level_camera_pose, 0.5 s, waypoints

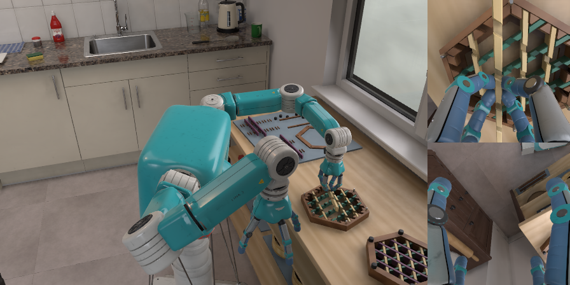R 108 630 640, 0 100 0, 90 0 43, 126, tips 0 -73 123, 72 0 123, 0 72 123, -72 0 123. L 400 892 1159, -2 100 1, 70 1 71, 9, tips 0 11 123, 12 0 122, 0 -12 123, -11 0 122. Base. Camera 974, -1 51 86, 100 3 0
R527657410500600500590500543126t500500500i500500500m500500500r500500500 L600723540498600501570501571009t500500500i500500500m500500500r500500500 B500500500

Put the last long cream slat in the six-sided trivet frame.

L601730536498600500565501576000t500489493i484500491m500517490r516500490
